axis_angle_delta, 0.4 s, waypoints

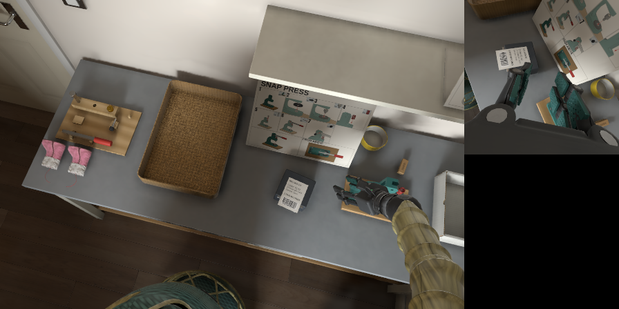R 719 -156 238, 17 59 -79, 96 -29 -1, 44. Base. Camera 239 -36 1370, 29 20 -94, 60 -80 1

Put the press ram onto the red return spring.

position: -4.5 6.1 -2.3; rotation: -0.47 0.19 -0.86 14.9
base: 0.0 0.0 0.1
